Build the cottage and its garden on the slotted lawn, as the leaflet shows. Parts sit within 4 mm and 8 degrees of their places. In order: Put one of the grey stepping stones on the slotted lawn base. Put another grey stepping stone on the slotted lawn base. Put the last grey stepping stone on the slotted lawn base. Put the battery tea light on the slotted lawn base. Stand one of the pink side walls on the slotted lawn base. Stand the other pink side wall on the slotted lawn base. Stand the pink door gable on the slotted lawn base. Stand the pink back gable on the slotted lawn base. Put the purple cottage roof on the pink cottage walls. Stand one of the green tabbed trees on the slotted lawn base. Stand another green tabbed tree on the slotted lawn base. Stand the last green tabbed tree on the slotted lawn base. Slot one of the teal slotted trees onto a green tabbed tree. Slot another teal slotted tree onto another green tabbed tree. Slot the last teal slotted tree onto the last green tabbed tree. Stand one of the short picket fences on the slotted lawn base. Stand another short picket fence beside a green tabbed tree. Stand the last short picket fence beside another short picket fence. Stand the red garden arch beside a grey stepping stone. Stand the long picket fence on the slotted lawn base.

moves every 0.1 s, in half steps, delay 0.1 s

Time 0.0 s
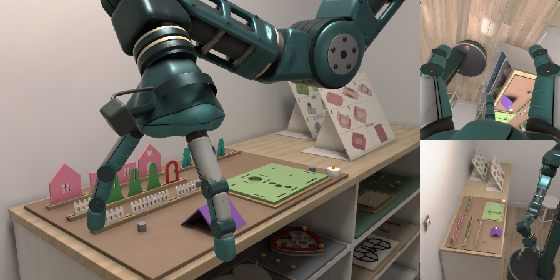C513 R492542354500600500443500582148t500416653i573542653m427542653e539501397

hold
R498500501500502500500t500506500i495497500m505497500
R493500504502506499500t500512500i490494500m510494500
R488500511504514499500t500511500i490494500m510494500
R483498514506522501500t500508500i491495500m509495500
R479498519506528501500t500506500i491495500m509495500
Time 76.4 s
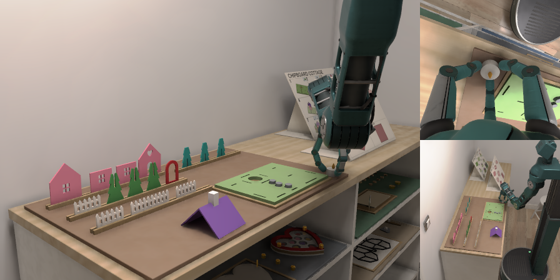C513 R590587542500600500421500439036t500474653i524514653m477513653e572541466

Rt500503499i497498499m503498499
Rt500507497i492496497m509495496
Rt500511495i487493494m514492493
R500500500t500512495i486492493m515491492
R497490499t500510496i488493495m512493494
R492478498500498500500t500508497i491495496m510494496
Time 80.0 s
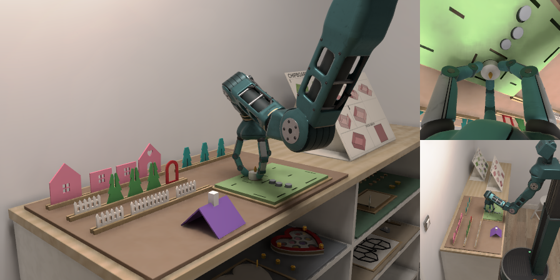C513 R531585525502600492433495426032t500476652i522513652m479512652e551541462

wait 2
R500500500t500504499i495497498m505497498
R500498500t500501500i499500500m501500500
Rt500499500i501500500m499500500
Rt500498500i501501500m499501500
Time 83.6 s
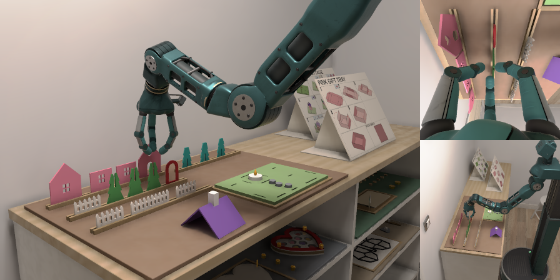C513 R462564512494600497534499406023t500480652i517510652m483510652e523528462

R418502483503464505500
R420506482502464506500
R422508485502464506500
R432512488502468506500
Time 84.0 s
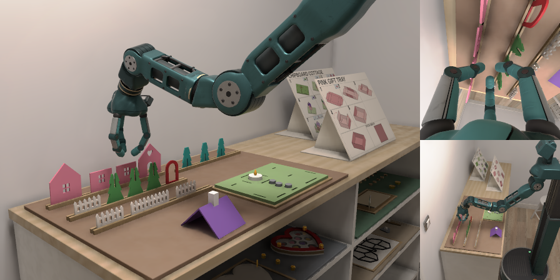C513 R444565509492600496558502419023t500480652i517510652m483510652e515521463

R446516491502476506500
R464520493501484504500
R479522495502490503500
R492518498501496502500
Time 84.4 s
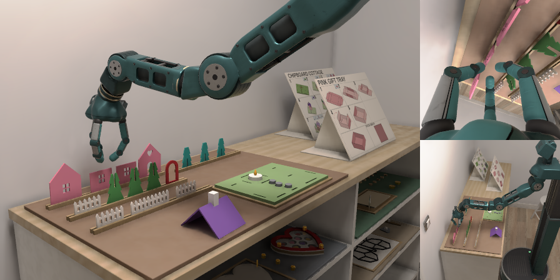C513 R432568507490599495573504431023t500480652i517510652m483510652e508513465

R497514499
hold
R501504502
hold
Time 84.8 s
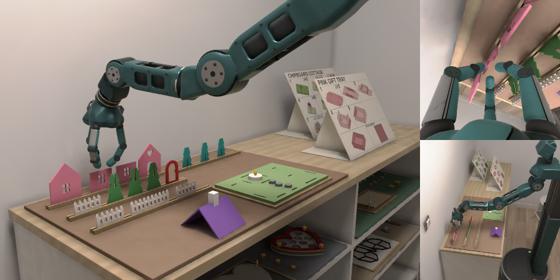C513 R431571506489599496574505433023t500480652i517510652m483510652e508512465

hold
hold
R500506500
R500516500
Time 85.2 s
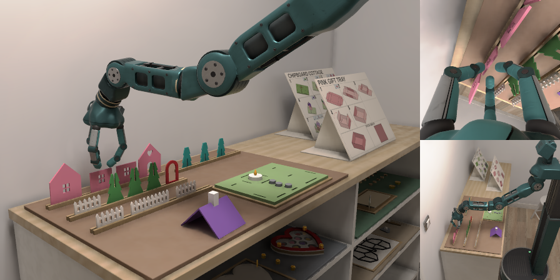C513 R431571507489599496574505433023t500480652i517510652m483510652e508513465

R500524500
R500528500t500502500i498499500m502499500
R500526500t500505500i496498500m504498500
R500518500
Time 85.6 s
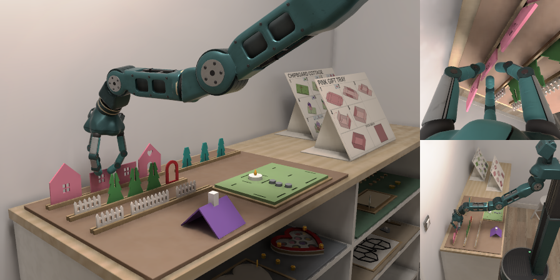C513 R431576507489599496574505433021t500481652i517510652m484509652e508512465

R500508500t500505500i496498500m504498500
Rt500504500i496498500m504498500
Rt500504500i496498500m504498500
Rt500505500i496498500m504498500
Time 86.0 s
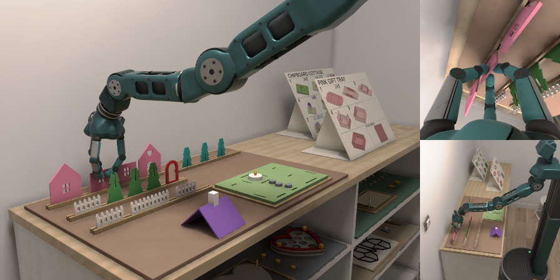C513 R431578507489599496574505433010t500487652i512507652m488507652e507511465

Rt500499500i496497500m502499500
Rt500499500i495497500m500500499
Ri494497499m500500499
Rt500503499i498499499m502499499
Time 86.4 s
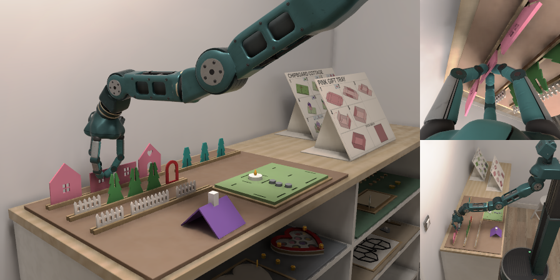C513 R431578507489599496574505433007t500486653i509505653m490506652e507511465

Rt500509496i491495494m509495496
Rt500514493i484491489m516491491
Rt500517490i480489485m518489487
Ri482489487m516491489
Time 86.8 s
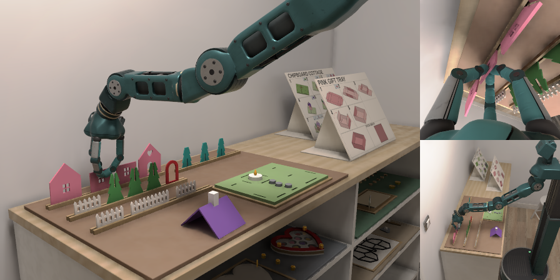C513 R431578507489599496574505433001t500488653i506504652m493504651e507511465

Rt500517491
hold
hold
R500492500
R500480500
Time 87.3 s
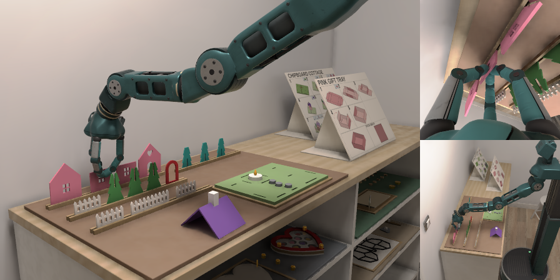C513 R431578507489599496574505433001t500488652i506503651m494504650e507511465

R503464501
R507452500500504500500
R524440503500512500500
R541436504500520500500
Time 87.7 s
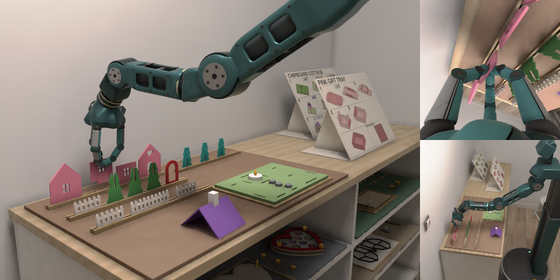C513 R432570507489599496572505431001t500488652i506503651m494504650e509514464

R560440507500528500500i483489488
R573450509499534498500i483489488
R579460510499538498500i483488488
R579468510499538498500i483488488
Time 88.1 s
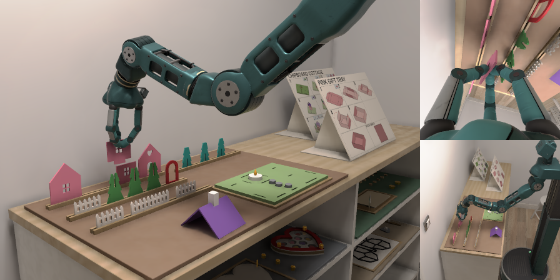C513 R445558508488599499556506417001t500488652i506503652m494504650e515522462

R579478510499538498500i484488488
R577484511499538498500i484488488
R578486512499538498500i484488488
R580490511499538498500i484488488
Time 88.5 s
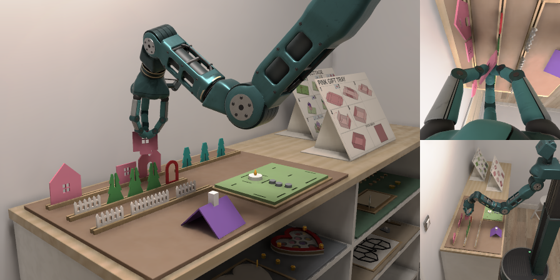C513 R462553510488599502531505405001t500488652i506503652m494504650e522528461

R579494510501538497500i484488488
R579496510501538497500i484488488m515490490
R577500511499538498500i484488488
R577504511499538498500i484488488m515490490
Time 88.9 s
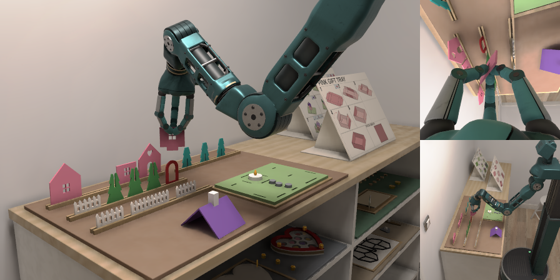C513 R477551511489599505507505400001t500488652i506503652m494504650e528533460

R579506510500538500500t501517490i484488488
R579508510502538499500i484487488
R579512510501538497500i485487488m515490489
R576516509499538498500i485487488
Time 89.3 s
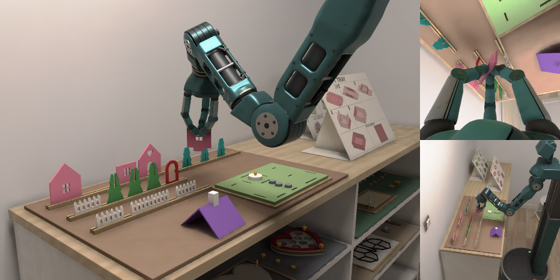C513 R496553514490599508475506403000t500488652i506503652m494504651e536537458

R576520509499538498500i485487488m515490490
R576526509499538498500i485487488m515490490
R576534509499538498500t501517490i485487488m515490489
R572542510500536500500t501517490i485487488m515490489
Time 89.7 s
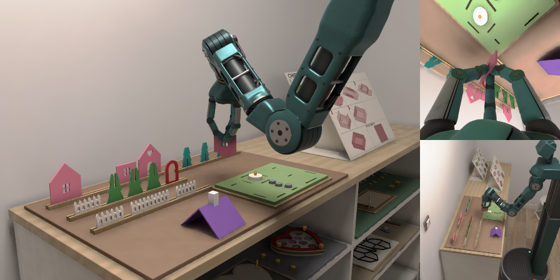C513 R512558516493599510449505414000t500488652i506503652m494504651e543541457

R559550509502528499500t501517490i485487488m515490489
R544554504502520499500t501517490i485487488m515490489
R526548502499512498500t501517490i485486488m515490489
R510540501499506498500t501517490i485486488m515490489
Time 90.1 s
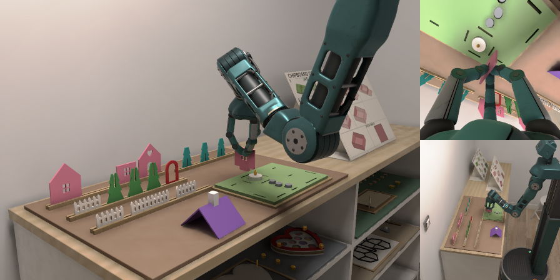C513 R524568517495599511434505425000t500488652i506503652m494504651e551544453

R501526502500502500500t501517490i486486488m515490489
R500516500t501517490i486486488m515490489
Rt501517490i486486488m515490489
Rt501518490i486486488m515490489
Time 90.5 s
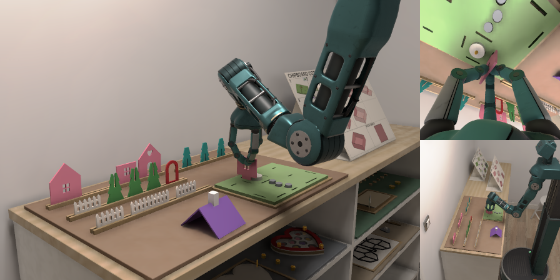C513 R525573517495599511432505426000t500489652i506503652m494504651e553545451

R500500500t501518490i486486488m515490489
Rt501518490i486486488m515490489
Rt501518490i486486488m515490490
Rt501518490i486486488m514490490
Rt501518490i486486488m514490490
R501502497t501518490i486486488m514490490
R501504497t501518490i486486488m514490490
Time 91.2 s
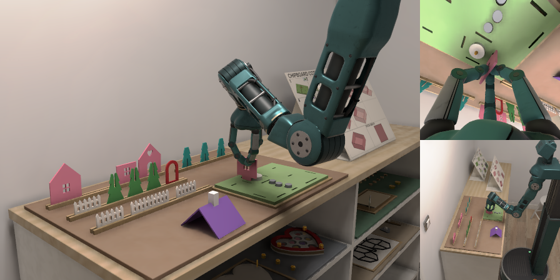C513 R525574517495599511432505426000t500489652i506503652m494504651e553545451

R501504497t501518490i486486488m514490490
R500504500t501518490i486486488m514490490
R500506500t501518490i486485488m514490490
R500508500t501518490i486485488m514490490
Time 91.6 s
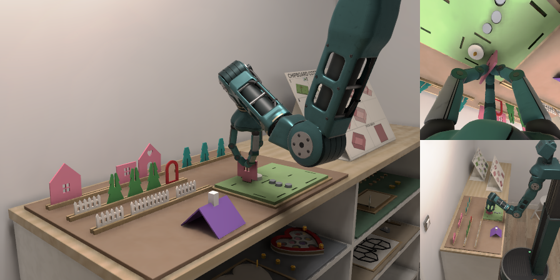C513 R525575516496599511432505426000t500489652i506503652m494504651e553545450

R500510500t501518490i486485488m514490490
R500510500t501518490i486485488m514490490
R500510500t501518490i486485488m514490490
R500510500t501518490i486485488m514490490
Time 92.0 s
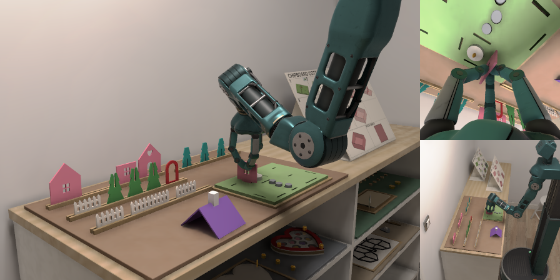C513 R525577517495599511432505426000t500489652i506503652m494504651e554545450

Rt501518490i486485488m514490490
Rt501518489i486485488m514490490
Rt501518489i487485488m514490490
Rt501518489i487485488m514490490
Rt501514493i489490492m510493493
Rt500505498i496496498m504497498
R500500500t500499500i501500500m499500500
